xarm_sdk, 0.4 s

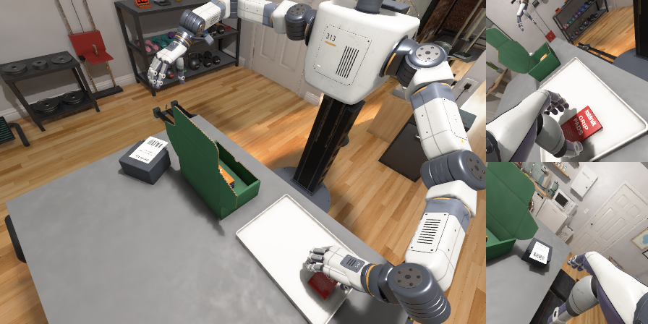R 553 -402 212, 26 5 -97, 95 17 26, 96, tips 15 -12 123, 21 106 124, 4 106 125, -13 107 122, -28 104 102. L 601 376 47, 0 -2 -100, 6 100 -2, 70, tips 15 -4 125, 21 -89 126, 4 -89 126, -13 -90 122, -28 -91 108. Base. Camera 930 329 655, -51 -45 -73, -72 69 8
right.set_servo_cartesian([553.0, -401.7, 211.9, 164.8, -0.3, 100.0])
right.set_gripper_position(850)
right.move_thumb(15.0, -12.1, 123.1)
right.move_index(21.1, 105.7, 124.2)
right.move_middle(4.0, 106.4, 125.3)
right.move_ring(-12.5, 106.8, 121.6)
right.move_little(-28.1, 104.4, 102.2)
left.set_servo_cartesian([600.6, 376.0, 47.0, -179.0, 0.3, 176.4])
left.set_gripper_position(620)
left.move_thumb(15.2, -4.3, 124.5)
left.move_index(21.2, -89.2, 125.7)
left.move_middle(4.3, -89.4, 125.6)
left.move_ring(-12.6, -89.6, 121.7)
left.move_little(-28.0, -91.4, 108.5)
base.move(0.0, 0.0, 0.0)

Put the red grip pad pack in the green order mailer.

right.set_servo_cartesian([552.9, -401.7, 212.0, 164.9, -0.3, 100.0])
right.move_thumb(14.9, -12.0, 123.1)
right.move_index(21.1, 105.6, 124.3)
right.move_middle(3.9, 106.3, 125.3)
right.move_ring(-12.6, 106.7, 121.6)
right.move_little(-28.1, 104.3, 102.2)
left.set_servo_cartesian([600.2, 376.4, 22.0, -179.0, 0.3, 176.5])
left.set_gripper_position(621)
left.move_thumb(15.2, -4.5, 124.5)
left.move_index(21.2, -89.1, 125.7)
left.move_middle(4.9, -90.1, 125.5)
left.move_ring(-12.6, -89.3, 121.7)
left.move_little(-27.9, -91.4, 108.5)
